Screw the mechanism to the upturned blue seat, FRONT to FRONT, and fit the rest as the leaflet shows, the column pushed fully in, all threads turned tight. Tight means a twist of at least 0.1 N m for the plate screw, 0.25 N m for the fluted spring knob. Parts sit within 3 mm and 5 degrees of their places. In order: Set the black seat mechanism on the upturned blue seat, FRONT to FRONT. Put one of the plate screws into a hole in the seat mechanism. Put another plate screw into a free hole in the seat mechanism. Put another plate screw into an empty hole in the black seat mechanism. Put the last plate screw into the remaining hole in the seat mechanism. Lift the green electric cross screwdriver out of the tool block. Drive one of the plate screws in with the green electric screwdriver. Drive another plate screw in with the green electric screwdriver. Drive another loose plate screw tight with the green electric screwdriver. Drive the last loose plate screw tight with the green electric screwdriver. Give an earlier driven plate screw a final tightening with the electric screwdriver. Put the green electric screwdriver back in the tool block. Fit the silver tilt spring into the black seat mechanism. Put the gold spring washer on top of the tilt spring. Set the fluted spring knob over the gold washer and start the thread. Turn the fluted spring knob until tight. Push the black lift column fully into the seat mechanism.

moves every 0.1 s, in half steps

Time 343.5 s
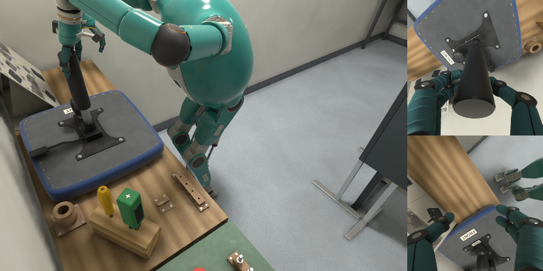C543 R387634521500600500600500504075t500453645i512546647m488546646e377604590 L404608434474596498508500400040t500529644i512471645m488474646e483572401

hold
hold
L504538499501502494500
hold
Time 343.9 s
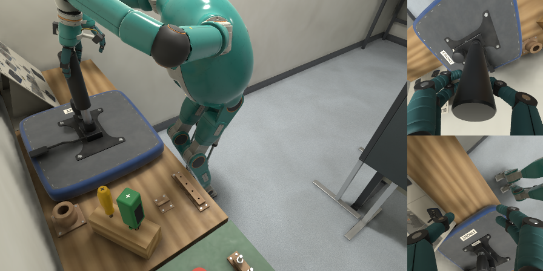C543 R387635521500600500600500504075t500453645i512546647m488546646e377604590 L404609434473596498508500400039t500529644i512471645m488475645e483573401

hold
L504528499
L504520499
L504510499
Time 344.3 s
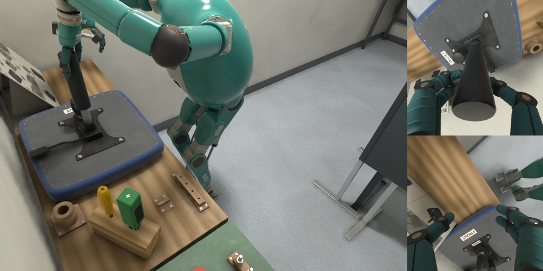C543 R387635521500600500600500504075t500453645i512546647m488546646e377604590 L404609434474597498508500400039t500529644i512471645m488475645e483573401

L504504499
L504498499
L506492501
L506486501
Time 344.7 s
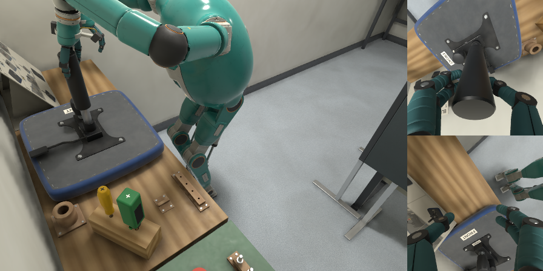C543 R386634521500600500600500504075t500453645i512546647m488546646e377604590 L404609434476597498508500400040t500529644i512470646m488474646e482573401

L504482501
hold
hold
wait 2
L504488501t500483495i500515497m500513497
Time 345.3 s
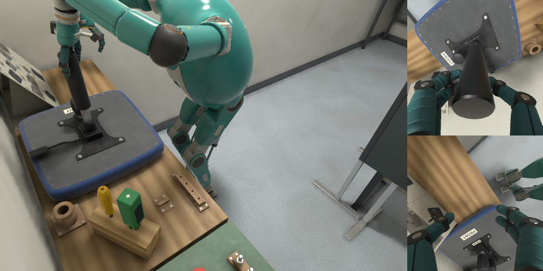C543 R386634521500600500600500504075t500453645i512546647m488546646e377604590 L404608434476597498508500400040t500529644i512470646m488474646e482572402

Lt500500499i500501500m500501500
Lt500501500i500499500m500499500
Lt500503500i500498500m500498500
Lt500503500i500496500m500497500
